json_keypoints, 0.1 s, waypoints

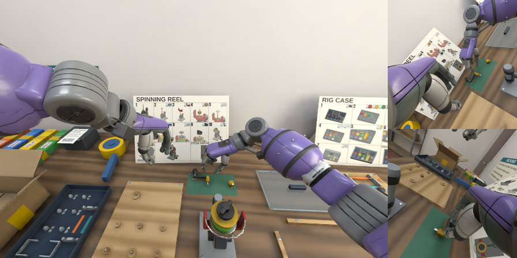R 556 -39 73, -8 22 -97, -1 97 23, 15, tips 15 26 125, 15 68 126, 6 44 74, -10 40 66. L 459 112 239, 0 0 -100, -87 50 0, 33, tips 15 -23 124, 24 -71 125, 6 -71 125, -10 -40 66. Base. Head 3 34. Camera 180 4 514, 82 4 -56, 5 -100 0
{"right": {"points": [564.8, -66.0, 189.9, 555.9, -56.1, 69.3, 555.7, -21.9, 77.2], "thumb": [15.0, 25.9, 124.5], "index": [15.3, 68.3, 125.5], "middle": [6.2, 43.6, 74.4], "ring": [-9.8, 40.4, 66.0]}, "left": {"points": [459.2, 111.7, 359.1, 435.7, 125.1, 239.2, 481.8, 98.6, 239.0], "thumb": [15.2, -22.8, 124.2], "index": [23.6, -70.9, 125.4], "middle": [6.3, -71.0, 125.1], "ring": [-9.9, -40.2, 66.2]}, "base": [0.0, 0.0, 0.000], "head": [0.050, 0.600]}

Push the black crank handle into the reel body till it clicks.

{"right": {"points": [565.9, -58.8, 176.9, 557.6, -48.9, 56.3, 557.5, -14.9, 64.2], "thumb": [14.9, 26.5, 124.5], "index": [15.4, 67.9, 125.5], "middle": [6.1, 43.9, 74.5], "ring": [-9.8, 40.4, 65.3]}, "left": {"points": [459.0, 111.9, 359.0, 435.8, 125.3, 239.1, 481.7, 98.5, 239.0], "thumb": [15.3, -23.5, 124.3], "middle": [6.3, -70.8, 125.0], "ring": [-9.8, -40.2, 65.4]}, "base": [0.3, 0.0, 0.000], "head": [0.055, 0.616]}
